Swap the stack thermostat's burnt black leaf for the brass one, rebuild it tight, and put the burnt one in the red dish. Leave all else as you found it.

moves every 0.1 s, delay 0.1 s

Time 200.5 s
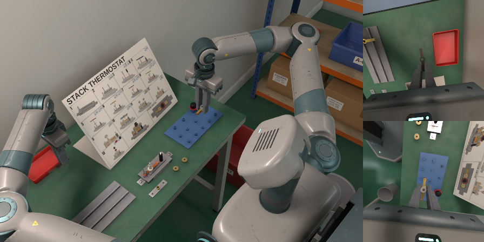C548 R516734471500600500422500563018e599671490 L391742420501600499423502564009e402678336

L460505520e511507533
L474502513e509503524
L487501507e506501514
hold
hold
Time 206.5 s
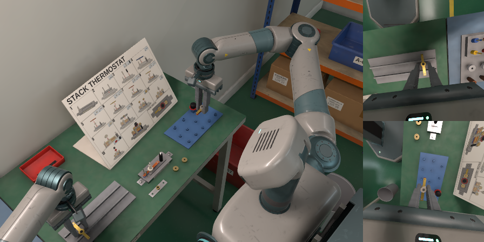C548 R516734471500600500422500563018e599671490 L418752362500600500437500422028e400680279

hold
L501501500
hold
L501500499
hold
hold
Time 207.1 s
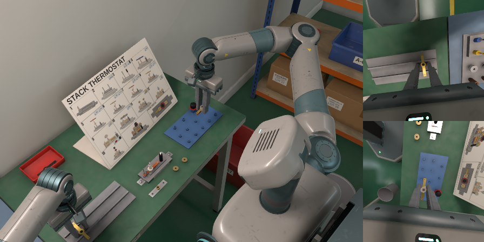C548 R516734471500600500422500563018e599671490 L418754362500600500437500422028e399681279

hold
L501499500500500500481
hold
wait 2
L500498499
L500491499
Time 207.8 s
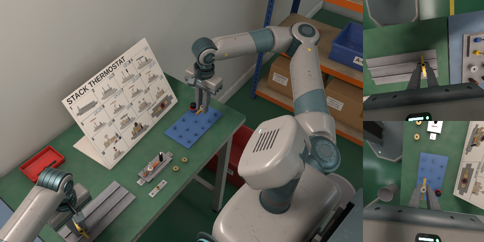C548 R516734471500600500422500563018e599671490 L418754362500600500437500422017e399681279

L501481500500501500500
L503466501500507500500
L507455505500514499500e502479508
L519457516498523498500
L532466528496530497500
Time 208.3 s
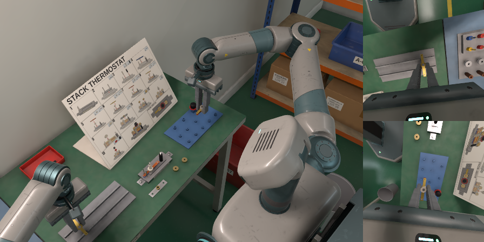C548 R516734471500600500422500563018e599671490 L419745363501600500432500427017e400677280

L542481538495535497500
L546492543494536497500
L548498544494536497500e504487581
L549499544493536498500e509488583
L548499543494536499500e515490583
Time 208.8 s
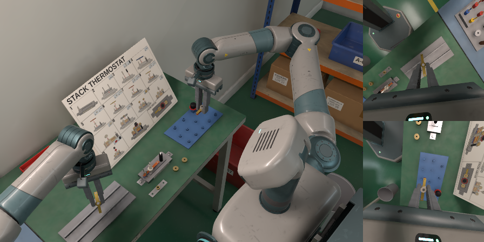C548 R516734471500600500422500563018e599671490 L437736381503599490403500474017e400667314

L548500543494536499500e520494582
L546500544494536500500
L546499544494537501500
L545499545494537502500
L545499545494535503500
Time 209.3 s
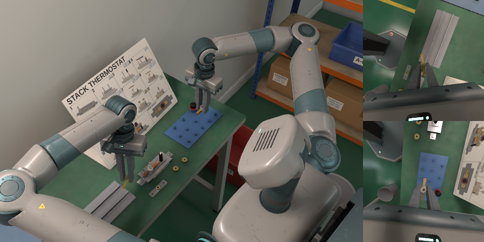C548 R516734471500600500422500563018e599671490 L457736400494598480405500530017e412665350

L543499543494530503500
L541500539495523503500e547491557
L530502528497514502500e538487539
L518505517499506502500e526487522
L508505507
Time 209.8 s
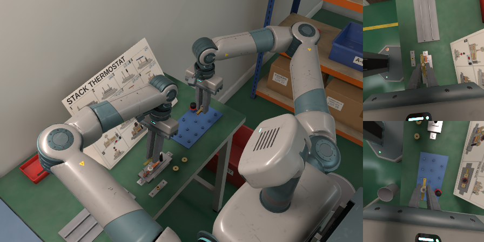C548 R517734471500600500422500563018e599671490 L474736418481595476422501563017e429661373

L503504503
L502501501
L501501501
L501500500
hold
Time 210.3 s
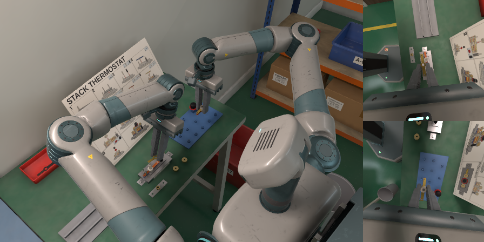C548 R516734471500600500422500563018e599671490 L476738420481595476422500563017e431661375

hold
hold
hold
L500499498
hold
L499499497
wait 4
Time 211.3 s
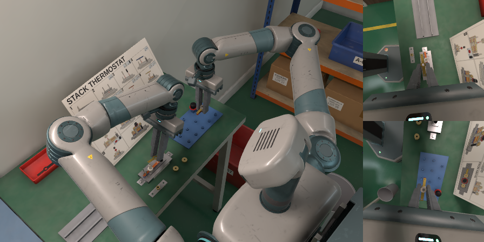C548 R516734471500600500422500563018e599671490 L476738419481595476422500563017e431661375

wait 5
L496503498500499500500
L491506497
L487509496499498501500
L486509496499497501500
L490510497
L495511498
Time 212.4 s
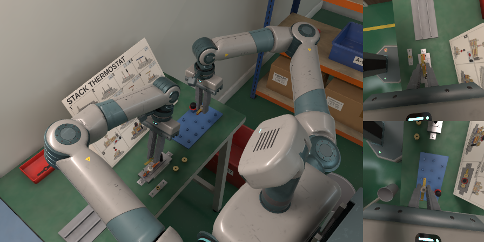C548 R516734471500600500422500563018e599671490 L471741419481595474421500561017e428664373

L499511498501500500500
L500510499
L500508499
L500506498
L500504498
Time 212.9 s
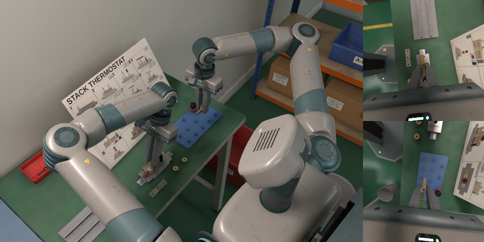C548 R516734471500600500422500563018e599671490 L471746419481595475420500560017e427666373

hold
L500501498501500499500
L499500498502500498500
L499500497504500497500
L499500497505500496500
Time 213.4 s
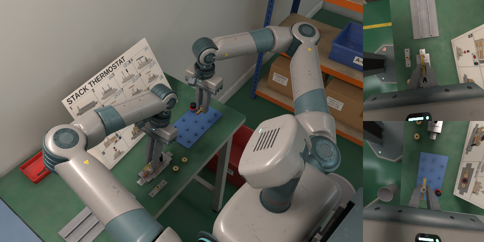C548 R516734471500600500422500563018e599671490 L471747418482595476420500560017e427667373

L499500498507500495500
L500500498508500494500
L500499499508500493500e484504482
L501499499507500494500
L501500500506500495500
